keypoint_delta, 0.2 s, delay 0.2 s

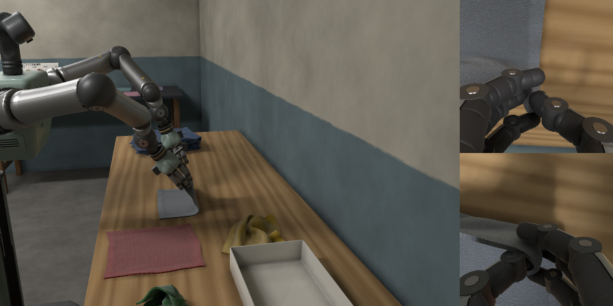R -163 557 1459, 53 80 27, 44 1 -90, 0, tips 0 -8 145, 23 -7 143, 0 9 149, -23 -4 143. L -203 555 1685, 35 94 7, -20 0 98, 0, tips 0 2 141, 23 -2 143, 0 -16 148, -23 -2 144. Base. Camera 674, 0 29 96, 100 0 0

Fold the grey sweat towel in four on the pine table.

R472522494502497501502497501t500517491i500500500m500485494r500499499 L471523495506498496504498505t500493497i500501500m500514495r500500500 B500500500
